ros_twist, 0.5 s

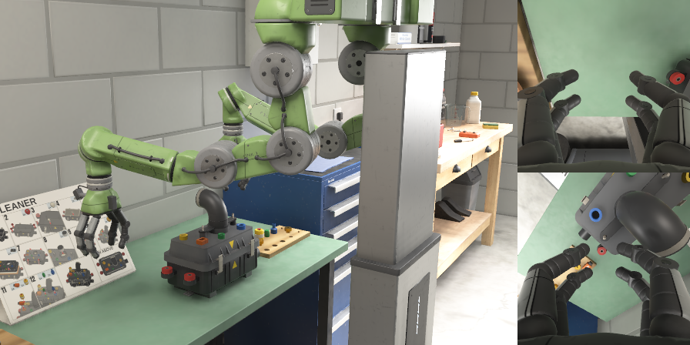R 434 -99 1048, 0 1 -100, 70 71 0, 33, tips 18 -25 147, 18 24 147, -18 24 147, -18 -24 147. L 501 339 972, 0 -1 -100, 0 -100 1, 63, tips 19 39 147, 18 -40 147, -18 -40 146, -18 39 147. Base. Camera -584 1255 1480, 55 -80 -23, -82 -57 1

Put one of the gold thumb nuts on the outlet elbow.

right_twist: {linear: {x: 0.022, y: -0.254, z: -0.123}, angular: {x: 0.00, y: -0.01, z: -0.43}}
right_gripper: {position: 0.033}
right_thumb: {thumb_x: 0.000, thumb_y: 0.000, thumb_z: 0.000}
right_index: {index_x: 0.000, index_y: 0.000, index_z: 0.000}
right_middle: {middle_x: 0.000, middle_y: 0.000, middle_z: 0.000}
right_ring: {ring_x: 0.000, ring_y: 0.000, ring_z: 0.000}
left_twist: {linear: {x: 0.001, y: 0.000, z: 0.000}, angular: {x: 0.00, y: 0.00, z: 0.00}}
left_gripper: {position: 0.063}
left_thumb: {thumb_x: 0.000, thumb_y: 0.000, thumb_z: 0.000}
left_index: {index_x: 0.000, index_y: 0.000, index_z: 0.000}
left_middle: {middle_x: 0.000, middle_y: 0.000, middle_z: 0.000}
left_ring: {ring_x: 0.000, ring_y: 0.000, ring_z: 0.000}
cmd_vel: {linear: {x: 0.000, y: 0.000}, angular: {z: 0.000}}
